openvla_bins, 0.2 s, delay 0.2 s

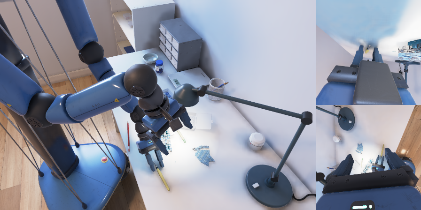R 52 92 636, 40 66 63, -68 68 -27, 94. L -4 251 906, 32 95 5, 90 -32 31, 30. Camera 1591, 0 -70 -71

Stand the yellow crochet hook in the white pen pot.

128 128 128 128 128 128 255 129 128 128 128 128 128 82
